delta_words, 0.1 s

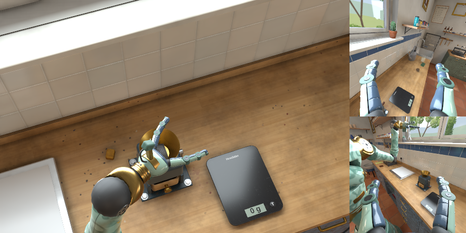R 408 969 199, -94 7 33, 32 -4 94, 83, tips 0 -50 96, 0 49 97. L 31 835 392, 72 7 69, 69 -11 -71, 83, tips 0 50 96, 0 -49 97. Camera 1441, 2 89 46, 100 -2 0

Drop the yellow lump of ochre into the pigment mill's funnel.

R down 18 away 1 tipaway 0 L down 18 tipaway 0
